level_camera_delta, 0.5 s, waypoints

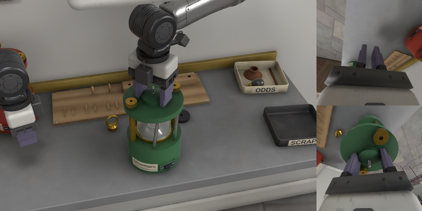R -13 593 732, 0 100 -1, 87 0 -50, 54. L -295 655 661, 0 100 1, -41 -1 91, 16. Base. Camera 786, 0 65 76, 100 0 0

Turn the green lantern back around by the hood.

R499502501500500500512 L500500500 B500500500
